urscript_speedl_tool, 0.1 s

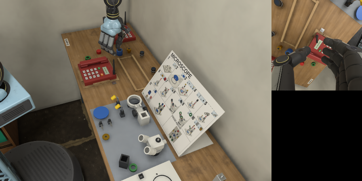R -81 708 982, 1 100 0, -64 0 -77, 32, tips 0 -29 176, 30 26 178, 0 27 178, -30 26 178. Base. Camera 933, 4 72 69, 100 -5 0

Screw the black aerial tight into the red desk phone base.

halt
